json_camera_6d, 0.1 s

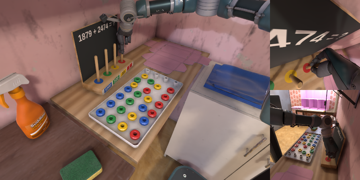R -71 -211 794, -2 85 53, -23 -52 82, 1, tips 15 36 124, 24 49 125, 7 56 126, -10 43 56, -22 42 51. Camera 457, 6 -76 -65
{"arm": {"position": [-0.071, -0.211, 0.794], "rotation": [-0.972, 0.108, -0.207, -0.232, -0.520, 0.822], "gripper": 0.001, "thumb": [0.015, 0.036, 0.124], "index": [0.024, 0.049, 0.125], "middle": [0.007, 0.056, 0.126], "ring": [-0.010, 0.043, 0.056], "little": [-0.022, 0.042, 0.051]}}

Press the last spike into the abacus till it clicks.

{"arm": {"position": [-0.071, -0.204, 0.795], "rotation": [-0.973, 0.110, -0.205, -0.232, -0.520, 0.822], "gripper": 0.000, "thumb": [0.014, 0.045, 0.121], "index": [0.023, 0.047, 0.125], "middle": [0.006, 0.048, 0.122], "ring": [-0.011, 0.043, 0.056], "little": [-0.022, 0.042, 0.052]}}
